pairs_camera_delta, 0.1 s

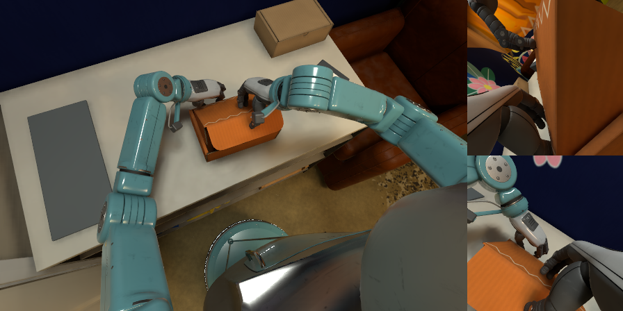R 36 -106 613, -20 46 86, -37 -85 37, 51, tips 16 14 125, 21 78 126, 5 81 126. L -70 -161 732, 1 9 100, -90 43 -3, 30, tips 15 -24 124, 21 -69 126, 4 -69 125. Base. Camera 1454, 8 -32 -95

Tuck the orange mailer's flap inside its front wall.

R: position x=+0 y=+2 z=+8 rotation rx=+6.3 ry=-1.9 rz=+1.2 grip=-1 thumb thumb_x=-1 thumb_y=+3 thumb_z=-1 index index_x=+0 index_y=+1 index_z=+0 middle middle_x=+0 middle_y=-1 middle_z=-1 | L: position x=+0 y=+0 z=+0 grip=-1 thumb thumb_x=+1 thumb_y=-1 thumb_z=-1 middle middle_x=+0 middle_y=+1 middle_z=+0 | base forward=+0 left=+0 turn_left=+0.0
